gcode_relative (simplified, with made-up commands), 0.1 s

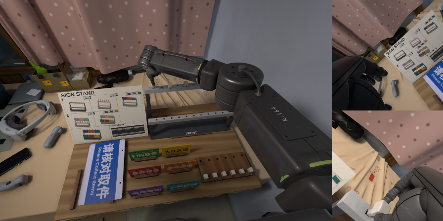R 691 -27 363, 0 -11 -99, 100 0 0, 7, tips 13 25 105, 13 53 106, 6 37 53, -9 35 47, -18 35 43. L 266 386 582, 0 0 -100, -100 0 0, 81, tips 13 10 103, 18 -89 104, 3 -90 105, -11 -90 102, -24 -88 86. Base. Head -8 50. Camera 129 -9 821, 63 -9 -77, -14 -99 0

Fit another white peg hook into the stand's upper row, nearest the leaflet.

T1 G91 G1 X0.0 Y0.1 Z-1.2 A0.0 B0.0 C0.0 S0.0
